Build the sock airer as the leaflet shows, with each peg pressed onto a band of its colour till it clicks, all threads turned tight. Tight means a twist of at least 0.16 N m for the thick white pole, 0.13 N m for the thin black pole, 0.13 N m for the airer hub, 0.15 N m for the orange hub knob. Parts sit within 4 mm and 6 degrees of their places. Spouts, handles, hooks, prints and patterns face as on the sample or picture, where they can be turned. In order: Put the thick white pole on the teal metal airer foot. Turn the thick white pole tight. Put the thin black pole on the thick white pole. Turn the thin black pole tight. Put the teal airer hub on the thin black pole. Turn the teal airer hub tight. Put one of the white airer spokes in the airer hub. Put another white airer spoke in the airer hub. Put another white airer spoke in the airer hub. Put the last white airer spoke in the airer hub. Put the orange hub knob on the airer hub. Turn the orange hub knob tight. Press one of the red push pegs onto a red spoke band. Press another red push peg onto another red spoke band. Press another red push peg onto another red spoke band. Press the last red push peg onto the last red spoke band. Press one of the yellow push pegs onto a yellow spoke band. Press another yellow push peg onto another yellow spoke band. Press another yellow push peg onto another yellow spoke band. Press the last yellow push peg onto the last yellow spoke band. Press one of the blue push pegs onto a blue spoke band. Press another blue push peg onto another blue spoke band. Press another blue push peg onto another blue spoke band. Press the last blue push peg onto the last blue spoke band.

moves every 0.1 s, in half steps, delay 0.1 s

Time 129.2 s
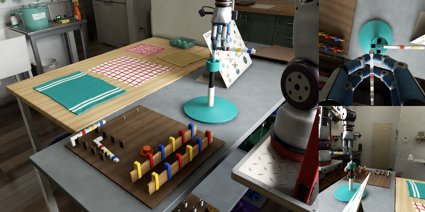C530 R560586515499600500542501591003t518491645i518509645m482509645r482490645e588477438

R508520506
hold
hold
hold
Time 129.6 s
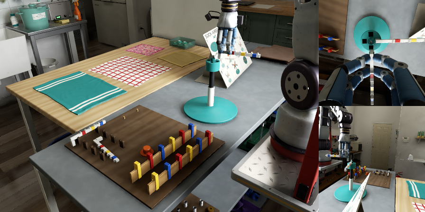C530 R564591517500600500546500589003t518491645i518509645m482509645r482490645e588477441

R493508501499498499500
R489516506497496497500
R489524506499496499500
R494526503499496501500
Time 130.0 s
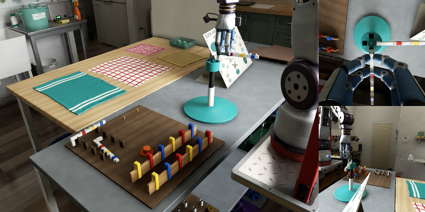C530 R563593517501600499544500590003t518491645i518509645m482509645r482490645e587478443

R497528500
R499528501
R500522500
R500518500
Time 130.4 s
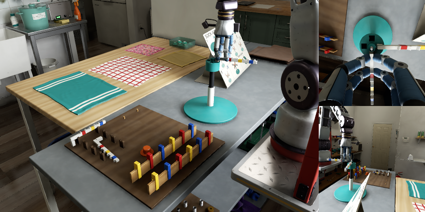C530 R562599518500600499543501590003t518491645i518509645m482509645r482490645e586479446

R500510500
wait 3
Rt500507497i500489496m500490496r500510496
R500502500t500499500i500499500m500499500r500501500
Ri500501500m500501500r500499500
R500502500499498499500
Rt500500499i500501500m500501500
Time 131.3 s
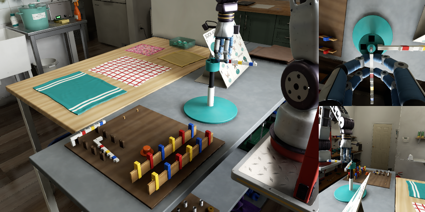C530 R562600518500600499543501590005t518489646i518510646m482510646r482489646e585480447

R500500500500502500500t500499500i500501500r500499500
R500484500t500495500i500505500m500505500r500495500
R497460500500500500500t500489500i500511500m500511500r500489500
R492428497500494500500t500490501i500511501m500511501r500490501
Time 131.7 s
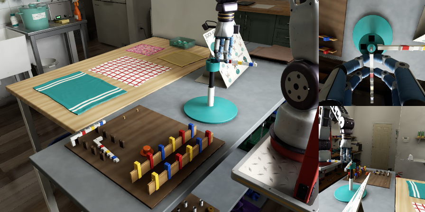C530 R562599518500600498543501590009t518487646i518512646m482512646r482487646e586480447

R479408493500488500500
R451410482500484500500
R421428472500480500500
R397460462500478500500
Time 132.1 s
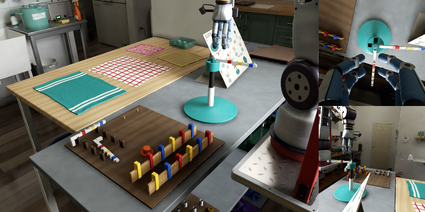C530 R557582516500600499536501593029t518478647i518522646m482522647r482477646e587477438

R384488457500476500500
R380512456500474500500
R381524455499474501500
R383534456499472501500
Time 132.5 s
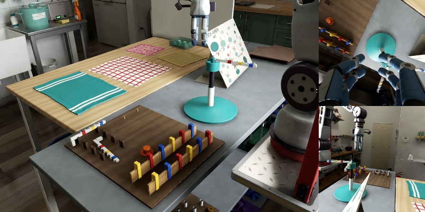C530 R534578508501600500520500598030t518478647i518523646m482522647r482477647e581477436

R384542457499470501500
R387546457500470503500
R388550459500470503500
R391552459500470503500
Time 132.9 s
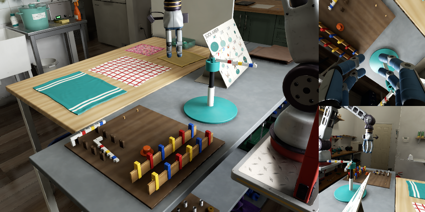C530 R509586499501600499498501600030t518478647i518523646m482522647r482477647e568481440

R390556460499470501500
R393558460499468501500
R393560460500468503500
R394560459500470503500
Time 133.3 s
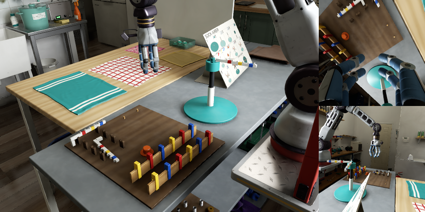C530 R483599489501600499473501596030t518478647i518523646m482522647r482477647e548491444

R394562459501470501500
R394564462501470501500
R397564462500472503500
R397566462499472501500
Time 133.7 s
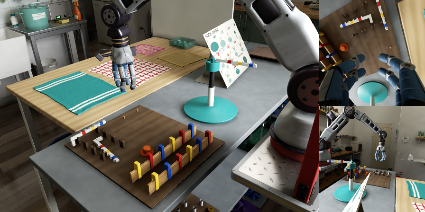C530 R463610482501600500455500589030t518478647i518523646m482522647r482477647e534500444

R397566462499472501500
R397568462500474503500
R400568462500476503500
R401570463501480501500
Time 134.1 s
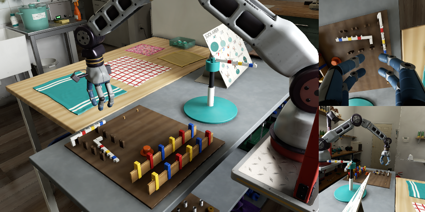C530 R441624474501600500438501579030t518478647i518523646m482522647r482477647e517517443

R405566465500482500500
R422554470499486501500
R445540479500490503500
R472522489500494503500
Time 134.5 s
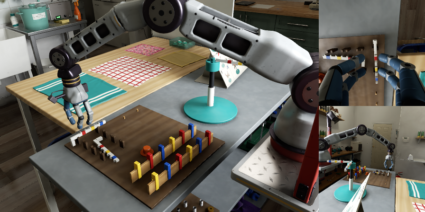C530 R422638467501600499428501570030t518478647i518523646m482522647r482477647e504538441

R490508496
hold
hold
R500508503t500502500i500499500m500498500r500502500
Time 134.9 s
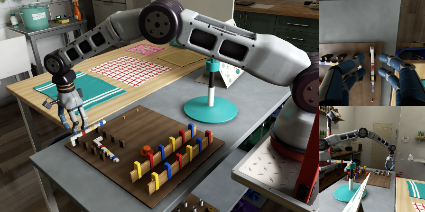C530 R418640465500600499426501568030t518478647i518523646m482522647r482477647e502543440

R499520501t500505500i500495500m500494500r500505500
R499532501503500500500t500505500
R500534500t500505500i500495500m500494500r500505500
R500532500t500505500i500495500m500494500r500505500
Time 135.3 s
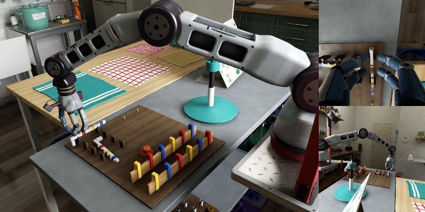C530 R418644466500600500426500568022t518482647i518519646m482518647r482481647e501545440

R500526500t500505500i500495500m500494500r500505500
R500514500t500505500i500495500m500495500r500505500
R500508500t500504500i500495500r500505500
Rt500503499i500496499m500494498r500505499
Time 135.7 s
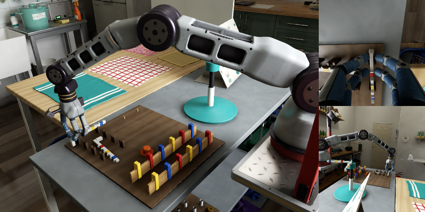C530 R418649466500600501426500568011t518488647i518514647m482512647r482486647e500548440

Rt500510495i500485493m500483492r500515493
R500502500t500517491i500477487m500474486r500523487
R500500500t500514493i500480490m500478488r500520489
R500484500i500482491m500479489r500519491
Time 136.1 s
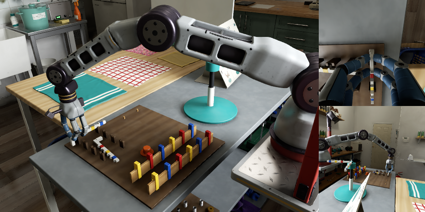C530 R418650466500600501426500568003t518491645i518510645m482509646r482490645e500548440

R500458500t500514493i500481490m500478488r500520490
R504424501500492500500i500480490m500477488
R508398506500480500500r500521489
R520382511500472500500
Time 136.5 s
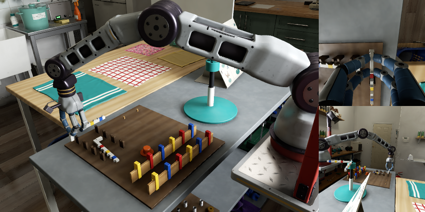C530 R418642466500600501425500566003t518491645i518509645m482509646r482490645e501543440

R531378517499468499500
R547380524499464499500
R561390530499460499500
R576400537500458500500
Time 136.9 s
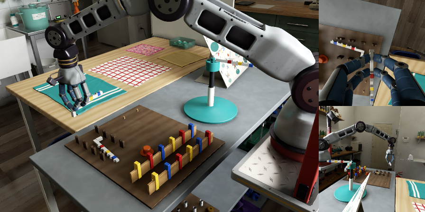C530 R424617469500600500412500547003t518491645i518509645m482509646r482490645e510526440

R586412544500458500500
R595424550499456499500
R600438552500454497500
R606448555501452499500
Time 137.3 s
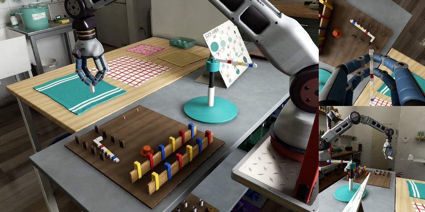C530 R442598478500600500402500518003t518491645i518509645m482509646r482490645e525507442

R610458557500450500500
R614468558499450499500
R614476558499452499500
R616482560499452499500
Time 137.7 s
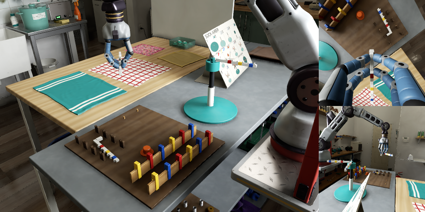C530 R465589490500600500402500482003t518491645i518509645m482509646r482490645e542494444

R616486560500452500500
R616492560500452500500
R617496561501452499500
R617502561501454499500
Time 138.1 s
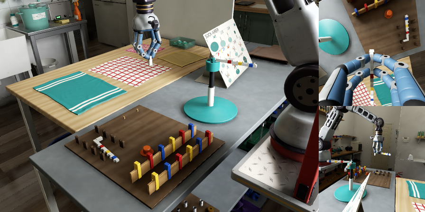C530 R490586502499600500414499450003t518491645i518509645m482509646r482490645e557487446

R617506558500456500500
R616510560500460500500
R616512560501462499500
R614514558501464499500
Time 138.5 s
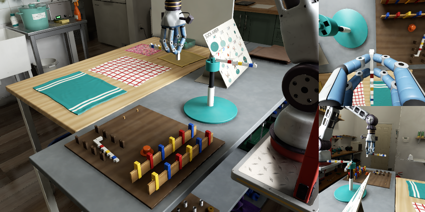C530 R515587514499600500434499425003t518491645i518509645m482509646r482490645e568483448

R609516555500468500500
R590516545500476500500
R565512534501484499500
R534508520501492499500
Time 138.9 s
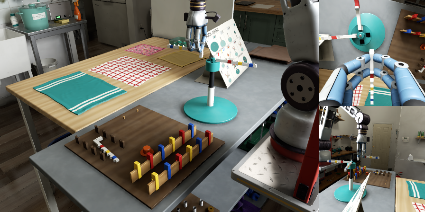C530 R539590526499600500453499412003t518491645i518509645m482509646r482490645e577483452

hold
R500500500
hold
R500500497
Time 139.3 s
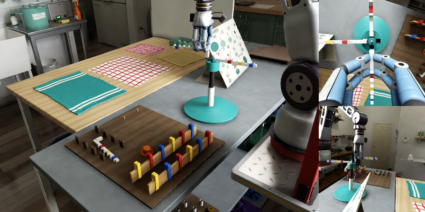C530 R542591528500600500455500411003t518491645i518509645m482509646r482490645e578483453

R504508496501500501500
R510514493504500501500
R510520496i500481491
R506524497501500501500
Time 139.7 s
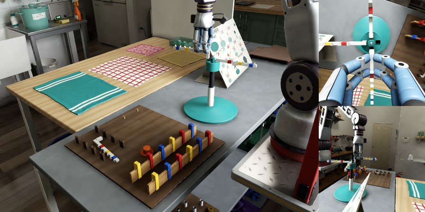C530 R543593527499600502455501411003t518491645i518509645m482509646r482490645e578483452

R503528500
R500526500
R500524500
R500518500
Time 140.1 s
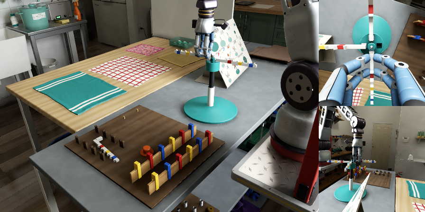C530 R544598527499600502455501411003t518491645i518509645m482509646r482490645e577484454

R500510500
hold
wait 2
R500502500t500507497i500490496m500488495r500511495
Rt500500499i500499500m500499500r500501500
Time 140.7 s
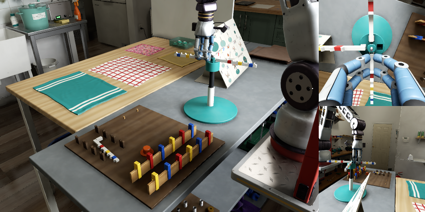C530 R544600527499600502455501410003t518491645i518510645m482509646r482490645e577484455

R500502500500498500500t500499500i500501500m500501500r500499500
hold
Rt500499500i500501500m500500499r500500499
R500498500i500501500m500501500r500499500
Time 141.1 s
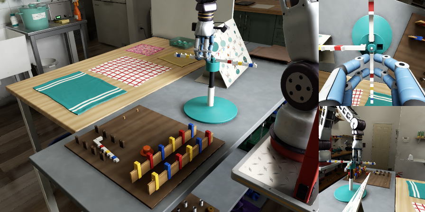C530 R544600527499600502456501410006t518490645i518511645m482511646r482488646e577484455

R500482500500502500500t500495500i500505500m500505500r500495500
R499458499t500489501i500511501m500511500r500490500
R494426492500502500500t500491501i500509501r500492501
R484406482499504501500
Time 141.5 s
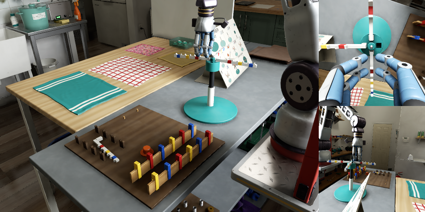C530 R544594526499600502455501411021t518482646i518518646m482517646r482482646e578483453

R465410462499506501500
R444434441500508500500
R424472421500508500500
R415508409499508499500
